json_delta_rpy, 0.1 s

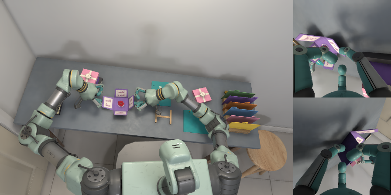R 482 60 827, 0 77 -64, -3 64 77, 10, tips 0 0 147, 17 9 108, -17 10 108. L 493 247 843, -3 -46 -89, 6 89 -46, 10, tips 0 0 146, 16 -10 108, -17 -9 108. Base. Camera -14 144 1929, 43 -12 -90, -6 -99 11

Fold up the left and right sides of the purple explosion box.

{"right": {"position": {"x": -0.1, "y": 3.5, "z": -0.9}, "rotation": {"roll": 0.1, "pitch": 0.2, "yaw": -0.4}}, "left": {"position": {"x": 0.2, "y": -1.5, "z": -1.0}, "rotation": {"roll": 0.2, "pitch": 0.0, "yaw": 0.1}}}
